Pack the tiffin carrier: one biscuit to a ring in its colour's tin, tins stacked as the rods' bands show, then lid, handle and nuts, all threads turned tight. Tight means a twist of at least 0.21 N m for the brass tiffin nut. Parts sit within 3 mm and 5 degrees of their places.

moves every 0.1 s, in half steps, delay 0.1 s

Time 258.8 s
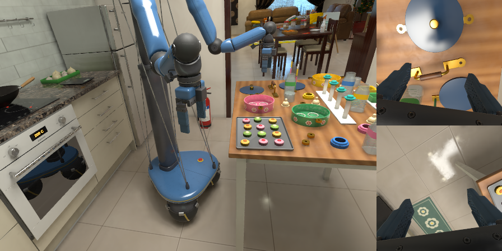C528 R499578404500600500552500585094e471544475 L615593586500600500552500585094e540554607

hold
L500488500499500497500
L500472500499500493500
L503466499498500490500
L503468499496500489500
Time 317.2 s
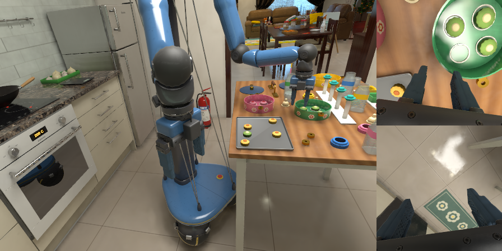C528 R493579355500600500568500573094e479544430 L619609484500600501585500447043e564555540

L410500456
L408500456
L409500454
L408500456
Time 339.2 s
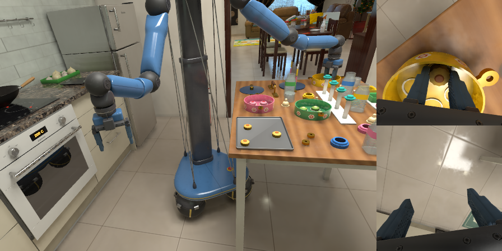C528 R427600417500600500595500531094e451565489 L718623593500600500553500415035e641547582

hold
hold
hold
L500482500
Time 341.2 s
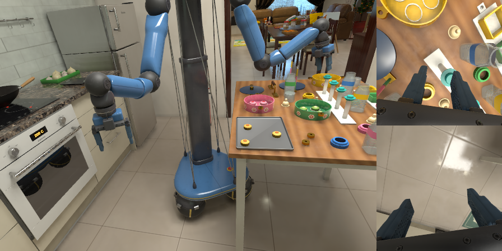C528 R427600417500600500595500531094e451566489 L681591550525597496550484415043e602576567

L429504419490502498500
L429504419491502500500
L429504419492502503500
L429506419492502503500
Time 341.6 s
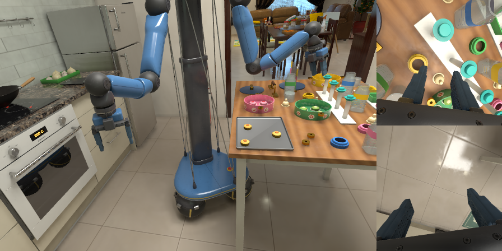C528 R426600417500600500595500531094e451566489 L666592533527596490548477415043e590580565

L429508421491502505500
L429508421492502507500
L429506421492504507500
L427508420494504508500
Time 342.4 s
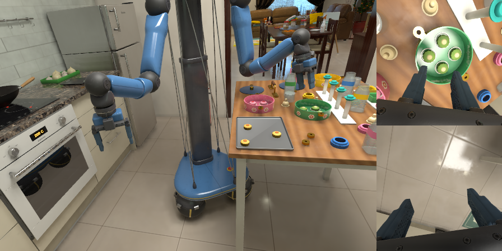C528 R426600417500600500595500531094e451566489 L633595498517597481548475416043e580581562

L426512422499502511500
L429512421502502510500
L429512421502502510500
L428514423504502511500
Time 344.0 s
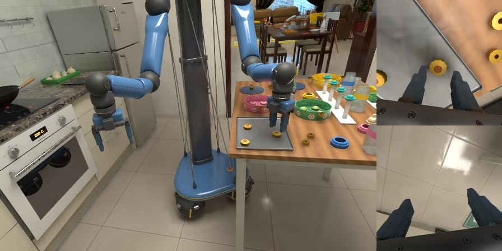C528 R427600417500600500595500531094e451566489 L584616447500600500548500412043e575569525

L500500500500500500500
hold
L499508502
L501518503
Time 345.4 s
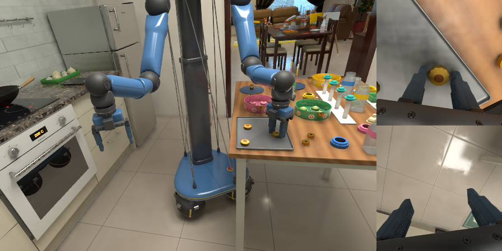C528 R427600417500600500595500531094e451566489 L584623447500600500548500412043e575569526

hold
hold
hold
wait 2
L499480502
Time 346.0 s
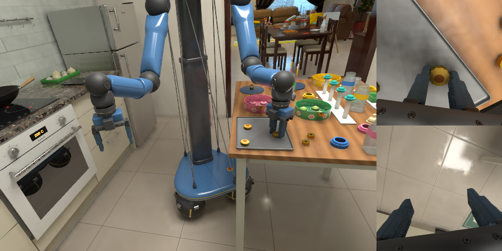C528 R427600417500600500595500531094e451566489 L584623447500600500548500412034e575569526

L501460503
L506434507
L509416515497498501500
L517414525486498498500
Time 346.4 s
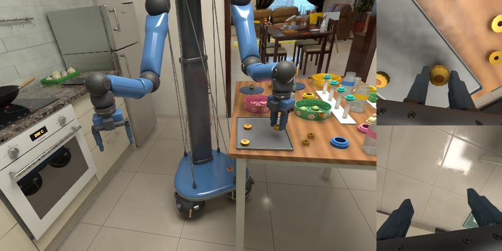C528 R426601417500600500595500531094e451566489 L585612448500600500548500412034e575569526

L526422539476500495500
L538436557474500495500
L546454572475500493500
L551472581481498493500
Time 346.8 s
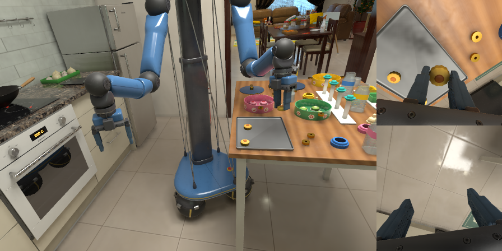C528 R426601417500600500595500531094e451565489 L591596458503598482548483414034e576574536

L554486589488498492500
L557496592493498492500
L558500595497498492500
L558500595500498491500
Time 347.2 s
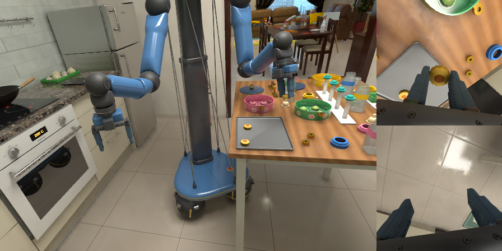C528 R427600417500600500595500531094e451565489 L603593478509596473548472417034e576580554

L558500595502496490500
L560502594502496490500
L563502593502498490500
L566500592505498489500
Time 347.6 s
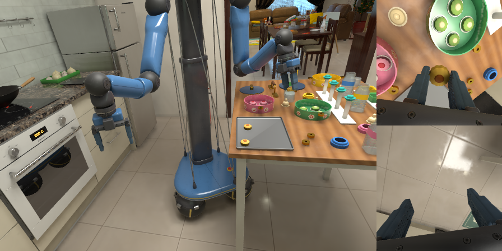C528 R426600417500600500595500531094e451565489 L616593498516595474547469417034e572582568

L568500591508496488500
L571502590509496489500
L572502588510496492500
L573502586510496492500
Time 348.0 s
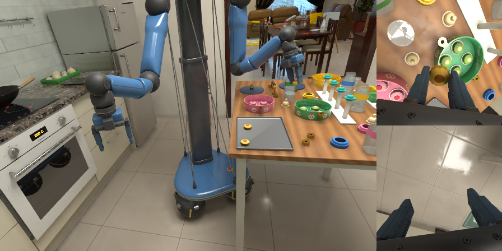C528 R426600417500600500595500531094e451565489 L631593518523595479547470417034e568582574

L575502585512496492500
L578502584513496495500
L580500581512496497500
L582500580512498499500
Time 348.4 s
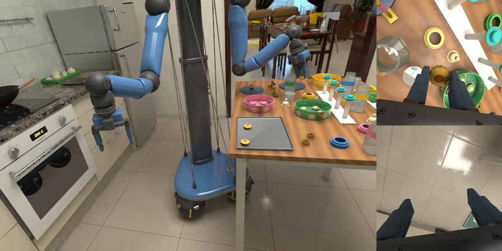C528 R426600417500600500595500531094e451565489 L648593536527595487548475416034e571582572

L585500579512498499500
L585500574509496500500
L586502572508496502500
L586502572509498504500
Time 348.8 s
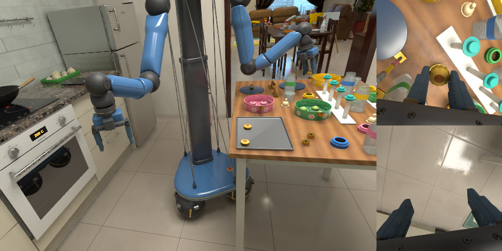C528 R427600417500600500595500531094e451565489 L666593552527596494549480415034e583581569

L586500571508498506500
L585502570507498508500
L584508572506498511500
L578518569504498520500
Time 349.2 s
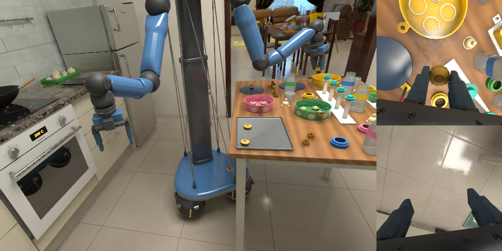C528 R427600417500600500595500531094e451565489 L685594568521598499551488415034e600577570

L572530564501498527500
L558548551499498526500
L542560537500500520500
L523556522501500512500
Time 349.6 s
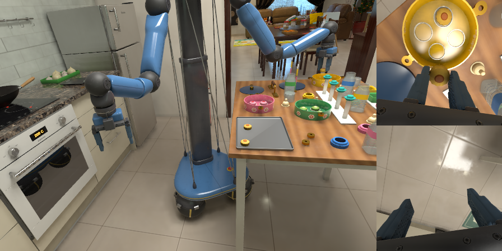C528 R427600417500600500595500531094e451565489 L699602580503600500553498415034e620567575

L509542509
L501522503
L499506502
L500502500
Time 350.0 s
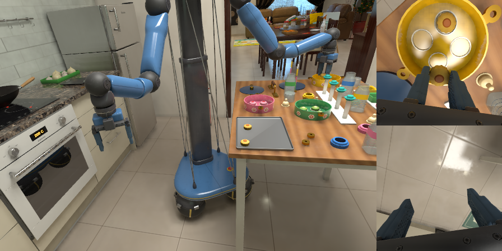C528 R427600417500600500595500531094e451565489 L701610582499600500553501415034e623565576

hold
hold
hold
L501516503
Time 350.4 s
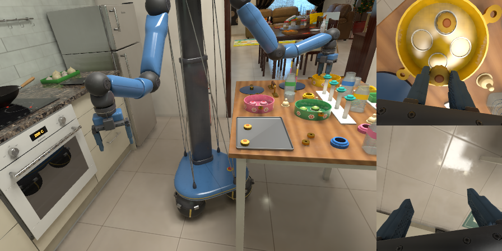C528 R427600417500600500595500531094e451566489 L701610582500600500553501415034e623565576

L500534504
L500546504
L500550504
L499540502
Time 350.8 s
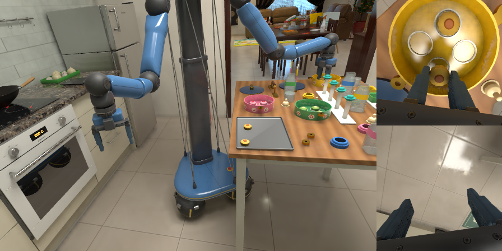C528 R426600417500600500595500531094e451566489 L701618583499600500553501415034e622565576

L498526499500500500509
L500512500
L500502500
hold
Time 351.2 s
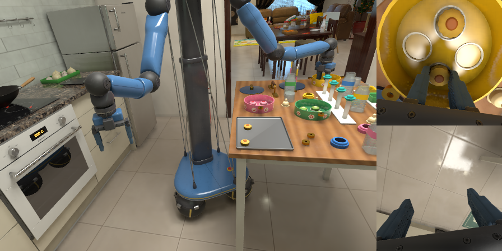C528 R427600417500600500595500531094e451565489 L701623583499600500553501415036e622566576

hold
hold
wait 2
L500482500
L498460499
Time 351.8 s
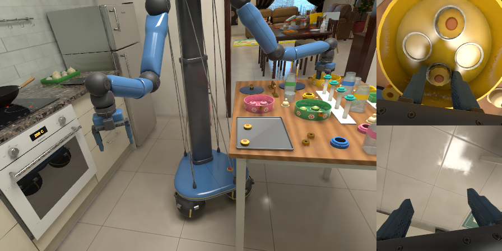C528 R427600417500600500595500531094e451566489 L701623583499600500553501415043e622566576

L495436496
L491418491499500497500
L484412482499500493500
L473416472501500487500
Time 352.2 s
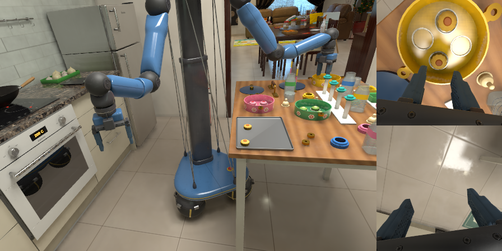C528 R427600417500600500595500531094e451566489 L700607581502600500553499416043e622566576

L462430458502500477500
L452446447498500471500
L441464437496498474500
L433478430496500480500
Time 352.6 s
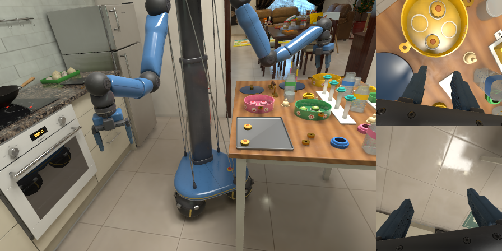C528 R427600417500600500595500531094e451566489 L691593571520598500553489416043e611572572

L430490426495500487500
L429498425493500492500
L425502424491500496500
L423502423490500498500
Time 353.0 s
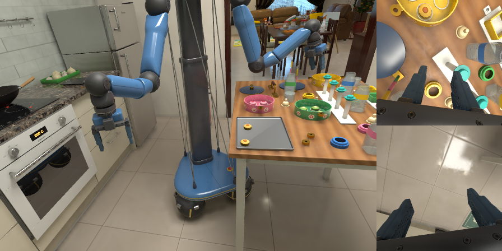C528 R427600417500600500595500531094e451566489 L675591555529596496551481416043e594579569

L423500423489500499500
L423502423488500501500
L423504423490500502500
L423502423489502504500
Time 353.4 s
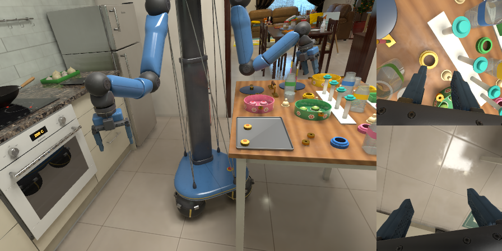C528 R426600417500600500595500531094e451566489 L657591538530595489551474418043e581581568

L423504423489502506500
L423504423489500506500
L423504423488500508500
L421506422490502508500
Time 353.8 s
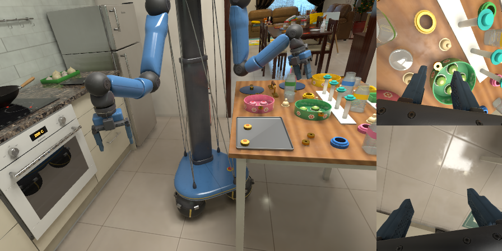C528 R427600417500600500595500531094e451566489 L640591521527595482552470420043e573582570

L421508422491502509500
L421508424492502512500
L421508424494502513500
L421508424496500514500
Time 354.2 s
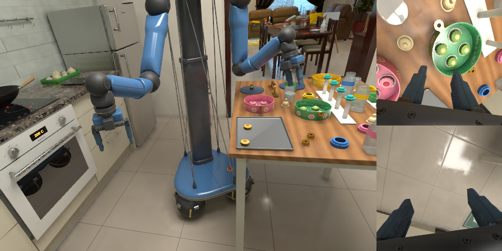C528 R426600417500600500595500531094e451566489 L623593505520595476553469421043e571582571

L421508424496500514500
L421510424499502513500
L421510424499502511500
L421510424501500512500
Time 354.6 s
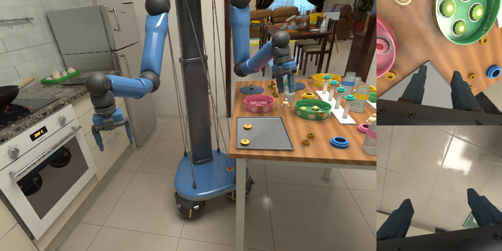C528 R427600417500600500595500531094e451566489 L605595488511596475555473421043e573582566

L420512426503500512500
L422512426504500511500
L422512426505500509500
L422512426507500508500
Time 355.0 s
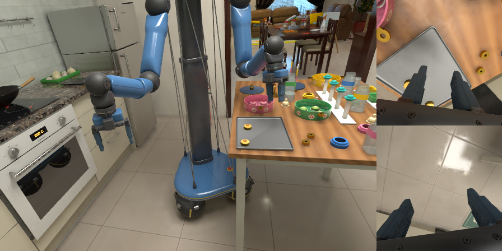C528 R427600417500600500595500531094e451566489 L588597472504597478557480421043e574580555

L421514428510500507500
L421514428513500506500
L423512429516500503500
L424512432519498502500
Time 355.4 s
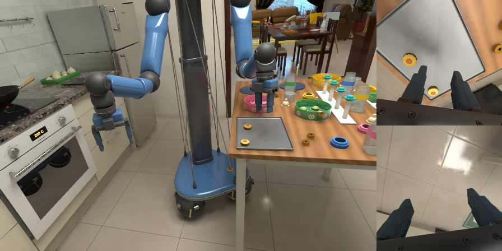C528 R427600417500600500595500531094e451566489 L570600457500599487558489419043e571576539

L424516432517498501500
L427524433515500500500
L437538440508500502500
L449550452
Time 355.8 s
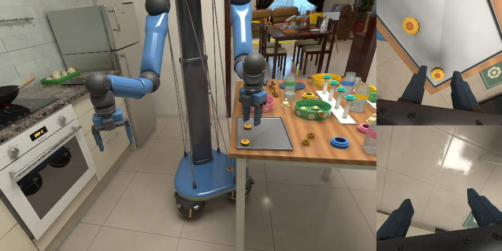C528 R426601417500600500595500531094e451566489 L554605442500600500558500419043e564566521

L470548473
L490540489
L497524497
hold
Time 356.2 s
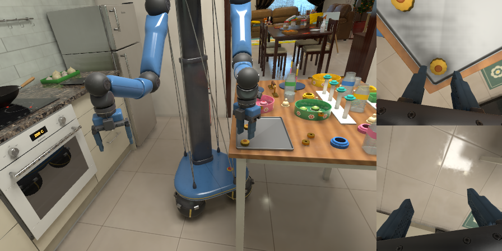C528 R426601417500600500595500531094e451566489 L549615437500600500559500419043e561561515

L500500500500500500500
hold
hold
L499508502
L499518502
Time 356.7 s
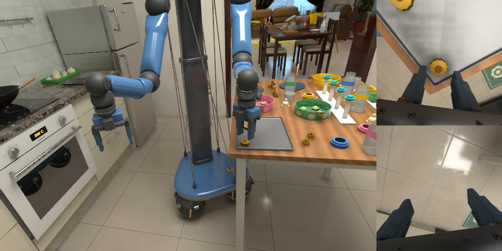C528 R426601417500600500595500531094e451566489 L548615437500600500559500419043e561561515

L499524502
L499526502
L499524502
L500518500
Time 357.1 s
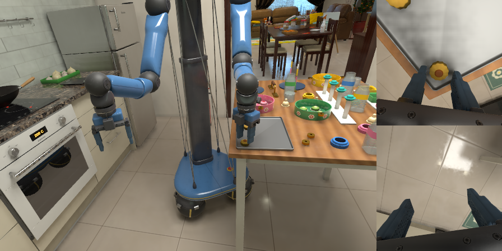C528 R427600417500600500595500531094e451565489 L548620437500600500559500419043e561562516

L502508501
hold
hold
L500500500500498500490
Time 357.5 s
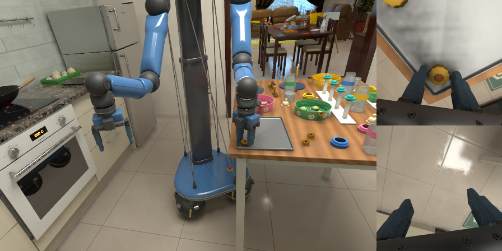C528 R426601417500600500595500531094e451566489 L548623437500600500559500419043e561562516

hold
hold
hold
hold
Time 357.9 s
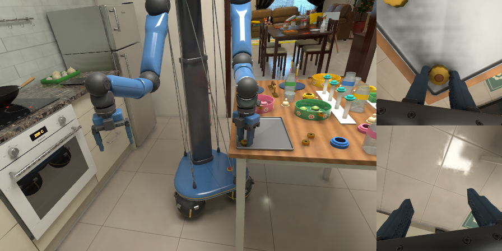C528 R426601417500600500595500531094e451566489 L548623437500600500559500420035e561562516

hold
L500480500
L501460503
L506438507
L512420512500498500500
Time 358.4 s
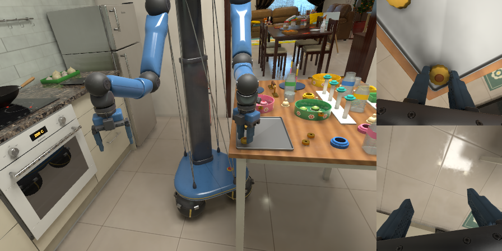C528 R427601417500600500595500531094e451565489 L548618437500600500559500419034e561562516

L522414523498494499500
L531424532496494500500
L533446533490494502500
L532468530484492501500
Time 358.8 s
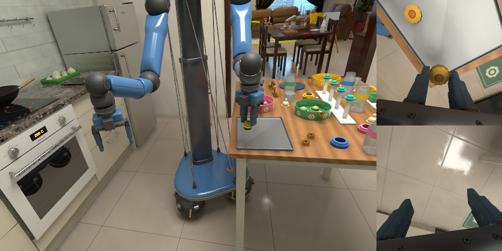C528 R426601417500600500595500531094e451565489 L553601441500600498562498421034e563564519

L530478527482492501500
L532480530484494501500
L549484547484490501500
L566488563482486501500
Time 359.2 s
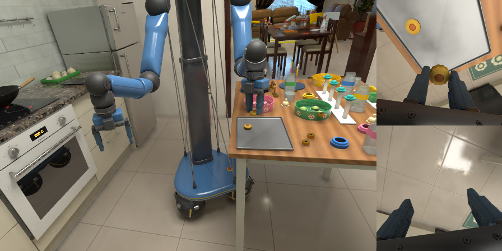C528 R427600417500600500595500531094e451565489 L560594448499599485566489426034e567571529

L575494572487484500500
L576498575492484498500
L574500574493484497500
L574500574495482497500
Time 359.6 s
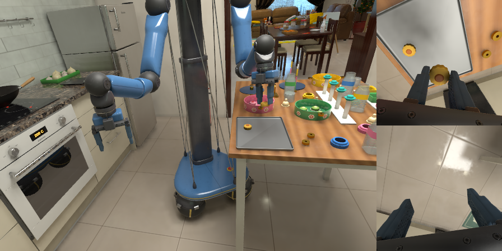C528 R427600417500600500595500531094e451565489 L576593463501597474574482435034e572578546

L576500575497482497500
L576500575498484495500
L577502577498484495500
L577502577501482494500
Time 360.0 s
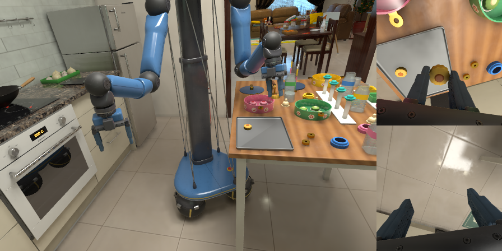C528 R426601417500600500595500531094e451565489 L593592480507595471581478446034e573581561

L578500575501482494500
L578500575501484494500
L577502577503484493500
L579502578503482493500
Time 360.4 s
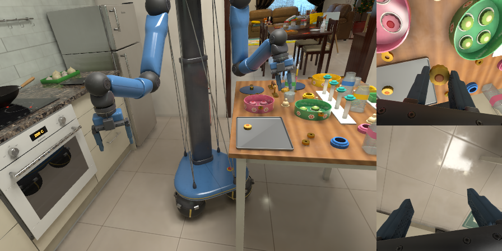C528 R427600417500600500595500531094e451565489 L610592497514595471587474457034e570582571

L579500578505482494500
L578502580506482492500
L579502578508482493500
L579500578507482494500
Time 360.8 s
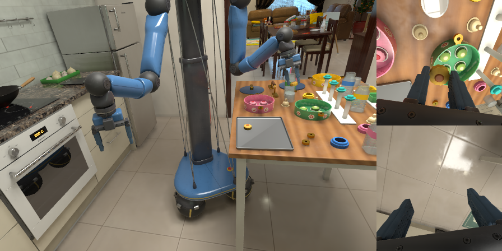C528 R426600417500600500595500531094e451565489 L627592514522595476590471468034e567582575

L579500578506482496500
L578500580508482497500
L578502580510482498500
L578502580509482500500
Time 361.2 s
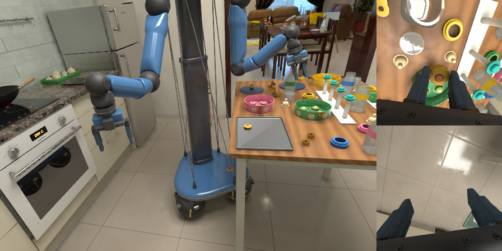C528 R426601417500600500595500531094e451565489 L644592531527595484593470479034e570582572

L576502579506482501500
L576500579506482501500
L576500579506482501500
L576500579506484501500
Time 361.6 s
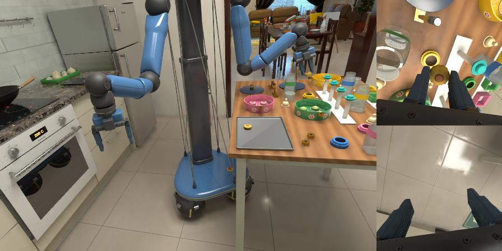C528 R427601417500600500595500531094e451566489 L660593549528596492595471491034e579581570

L578500580505484503500
L578500580504482506500
L576500579503482508500
L574500578501484507500
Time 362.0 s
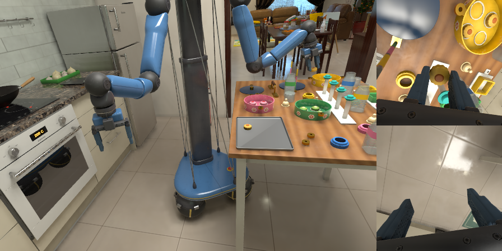C528 R426601417500600500595500531094e451565489 L677593566526596498596474502034e594579571

L574502578501484512500
L569506576500484515500
L554510560500488515500
L540514543499492517500
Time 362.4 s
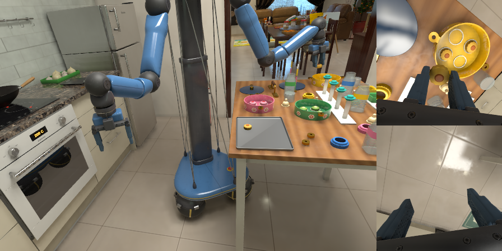C528 R427600417500600500595500531094e451565489 L692594583517598501597483514034e611572576

L532516535499492517500
L531520534499492517500
L531538534499492513500
L529554533498492508500
